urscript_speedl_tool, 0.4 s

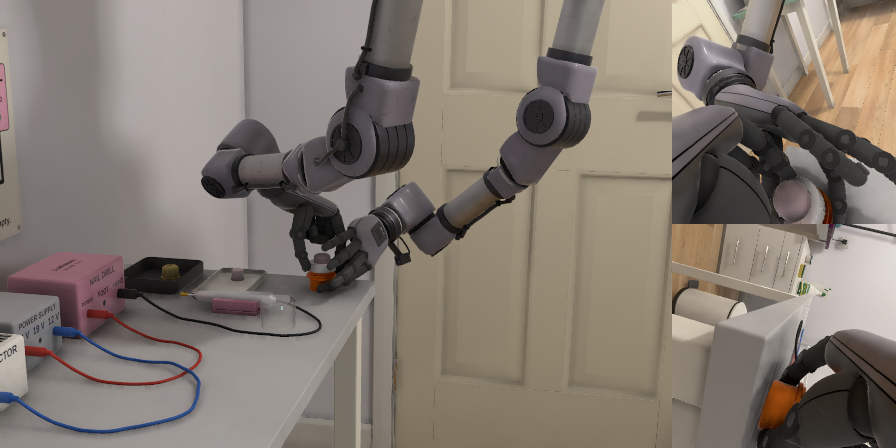R -26 438 1466, -90 41 -15, 14 -4 -99, 68, tips 20 36 125, 24 86 126, 5 153 102, -20 145 97, -43 116 92. L -23 408 1458, 11 98 -17, -83 0 -56, 24, tips 14 -19 124, 23 -71 126, 5 -44 66, -11 -40 59, -27 -38 53. Base. Camera 455, 0 23 97, 100 0 0

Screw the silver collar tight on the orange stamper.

speedl(in_tool([0.000, 0.000, 0.000, 0.00, 0.00, 0.00]), a=5) # right
rq_move(114) # right
set_thumb([0.000, 0.000, 0.000]) # right
set_index([0.000, 0.000, 0.000]) # right
set_middle([0.000, 0.000, 0.000]) # right
set_ring([0.000, 0.000, 0.000]) # right
set_little([0.000, 0.000, 0.000]) # right
speedl(in_tool([0.000, -0.003, -0.001, -0.18, 0.00, 0.89]), a=5) # left
rq_move(232) # left
set_thumb([0.000, 0.010, 0.001]) # left
set_index([0.000, -0.009, 0.002]) # left
set_middle([0.000, -0.003, -0.006]) # left
set_ring([0.000, -0.002, -0.003]) # left
set_little([0.000, -0.001, -0.002]) # left
set_base([0.000, 0.000, 0.000])
